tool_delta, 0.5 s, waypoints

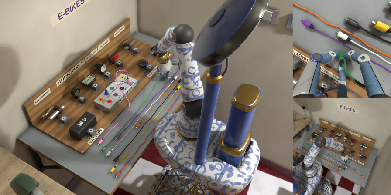R 105 1360 1494, 16 96 22, -57 27 -77, 9, tips 0 -16 146, 9 5 145, -9 6 145. Base. Camera 1387, -1 72 69, 100 1 0

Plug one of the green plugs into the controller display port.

R500499495500500500491t500512495i489492493m510491494 B500500500
